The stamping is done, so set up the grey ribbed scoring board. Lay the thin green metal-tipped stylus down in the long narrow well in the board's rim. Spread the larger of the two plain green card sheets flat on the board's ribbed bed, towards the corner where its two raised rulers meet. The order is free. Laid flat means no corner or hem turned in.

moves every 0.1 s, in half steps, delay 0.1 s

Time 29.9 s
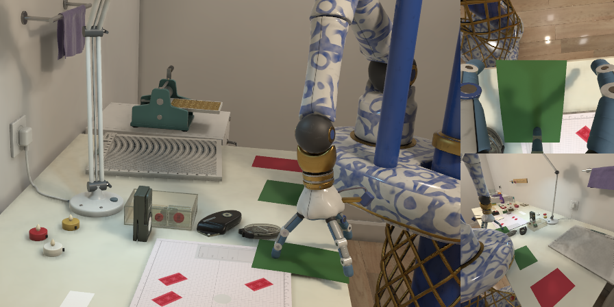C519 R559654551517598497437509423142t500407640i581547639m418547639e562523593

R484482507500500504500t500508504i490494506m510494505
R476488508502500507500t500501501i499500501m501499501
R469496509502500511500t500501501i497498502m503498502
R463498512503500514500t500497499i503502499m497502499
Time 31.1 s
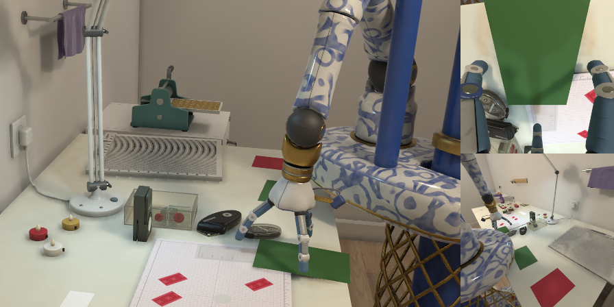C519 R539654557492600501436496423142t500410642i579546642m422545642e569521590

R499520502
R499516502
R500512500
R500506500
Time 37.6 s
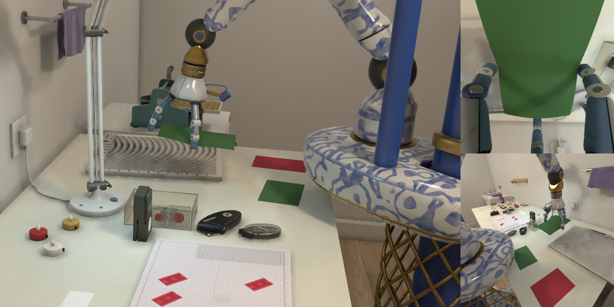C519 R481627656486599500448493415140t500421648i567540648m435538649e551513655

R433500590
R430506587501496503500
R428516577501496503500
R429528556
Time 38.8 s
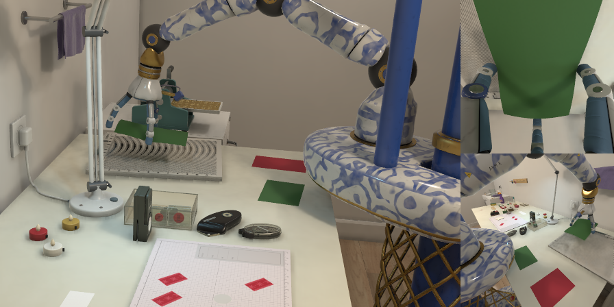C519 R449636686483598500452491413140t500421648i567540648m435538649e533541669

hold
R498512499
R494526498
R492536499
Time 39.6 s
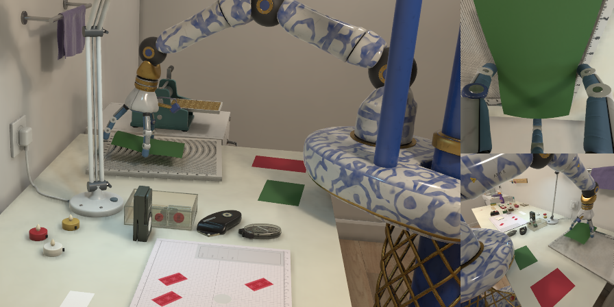C519 R447645686483598500452491413140t500421648i567540648m435538649e530548669

R496520500t500494497i506502497m492504496
R497514501t500491495i509504495m489506494
R500510500t500493496i508504495
R500508500i505503497
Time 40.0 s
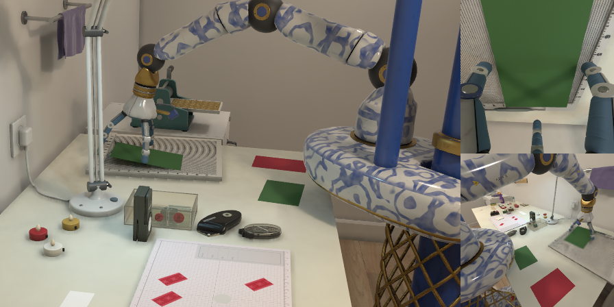C519 R446650686483598500452491413142t500413644i574543645m426542645e529552670

R500508500i502501499
R500510500
R500510500
R500508500t500501501
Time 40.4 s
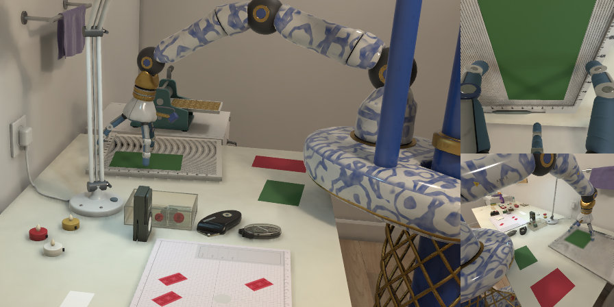C519 R446652686482598500452491413142t500411642i577544643m423544643e528553670

R500506500
R500504500
R500502500
hold
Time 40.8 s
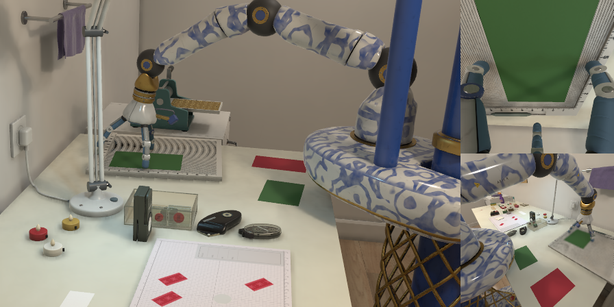C519 R446653686482598500452491413142t500411643i577544643m423544643e528554670

R502500501
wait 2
R503482499
R509462499
R523442500e519442495
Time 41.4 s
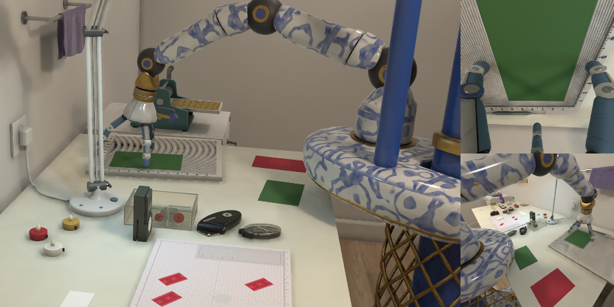C519 R447651686482598500452491413142t500411643i577544643m423544643e528553670

R538432502t500497498i502501498m497502498
R559428501t500492494i507504494m493504494
R575432501t500487490i512507491m488507491
R579438500t500484487i516509488m484509488
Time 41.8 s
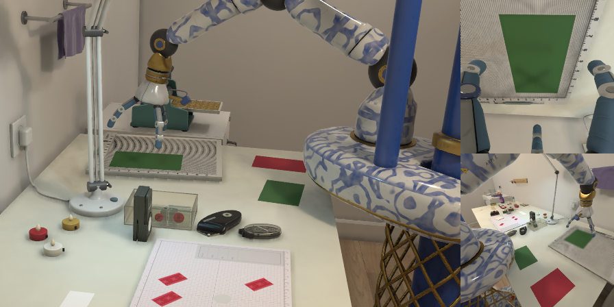C519 R456637686482598500452491413142t500406639i581547639m419547639e535538669

R572446502t500487490i512507491
R558458501t500493494i507504494m493504494
R542470501
R522484500
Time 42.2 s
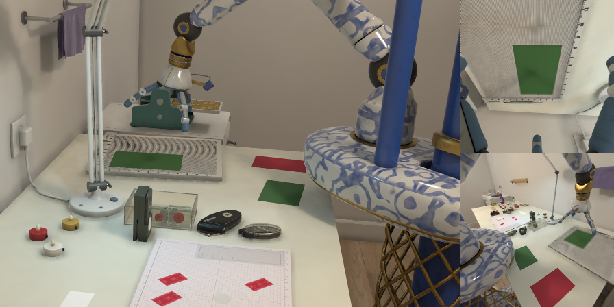C519 R470627686482598500452491413142t500391627i594554630m406554630e547522669

hold
hold
R500500500
hold
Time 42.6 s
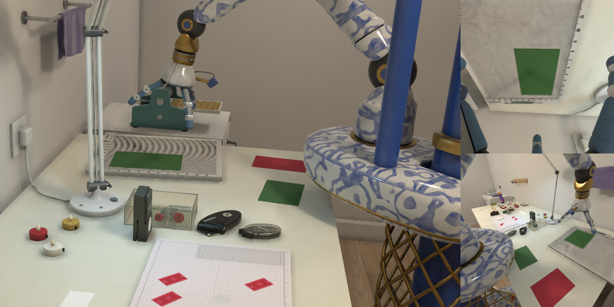C519 R471626686482598500452491413142t500391627i594554630m406554630e549519669

hold
hold
hold
hold
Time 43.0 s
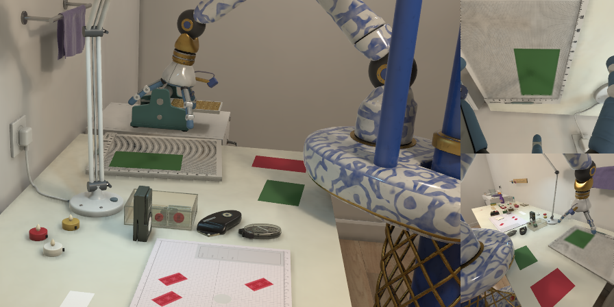C519 R471626686482598500452491413142t500391627i594554630m406554630e549519669

hold
hold
hold
hold
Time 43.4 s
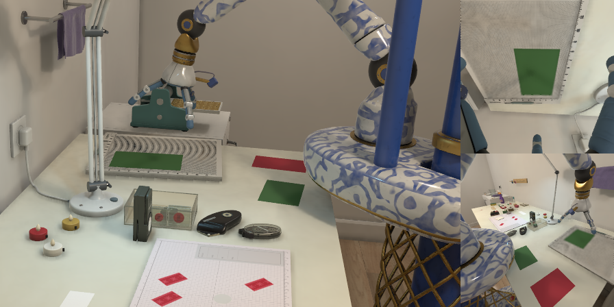C519 R471626686482598500452491413142t500391627i594554630m406554630e549519669

done
